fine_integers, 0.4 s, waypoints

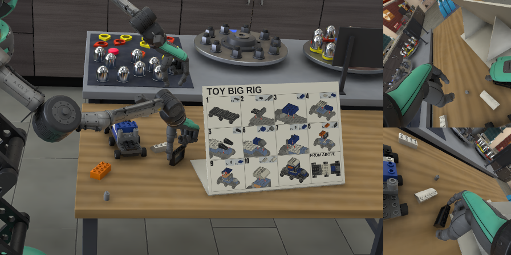R 586 -15 41, 0 -2 -100, 58 82 -1, 51, tips 15 2 124, 15 92 125, 6 43 74, -10 40 66, -21 39 60. L 579 128 196, 0 1 -100, -98 -21 0, 15, tips 15 -26 125, 15 -67 125, 6 -44 75, -10 -40 66, -22 -39 60. Base. Camera 350 -1650 969, 15 88 -46, 99 -12 8
58618,-1523,4129,9489,29894,-234,5103,1538,162,12400,1530,9188,12519,611,4342,7408,-978,4049,6617,-2147,3902,5989,57918,12844,19648,-24377,19729,101,1454,1471,-2599,12453,1528,-6716,12501,609,-4390,7467,-1031,-3997,6629,-2169,-3896,5995,0,0,0

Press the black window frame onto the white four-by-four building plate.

58608,-1534,2151,9495,29888,-223,5081,1533,160,12396,1533,9206,12517,610,4391,7478,-1064,4047,6605,-2114,3903,6054,57927,12844,19642,-24377,19732,100,1410,1496,-2596,12433,1504,-6768,12492,598,-4382,7468,-987,-3996,6604,-2140,-3934,5966,10,-14,-2
